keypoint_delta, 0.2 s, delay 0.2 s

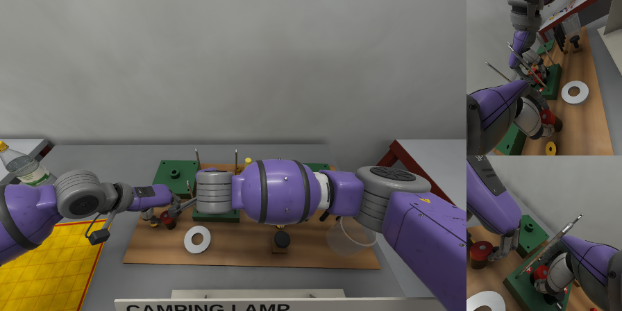R -74 476 279, 1 100 3, -28 -2 96, 25, tips 16 25 124, 24 64 126, 6 66 125, -10 43 56. L -188 490 226, 0 100 0, -82 0 -57, 28, tips 15 -25 125, 23 -68 125, 6 -67 126, -10 -40 66. Base. Head 0 47. Camera 1288, 0 73 68, 100 0 0

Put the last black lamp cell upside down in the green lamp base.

R500505500496500514504501486t501519495i498488496m501493497r500500500 L500500500513500509486500490t501485496i499506498m500506497r500500497 B500500500
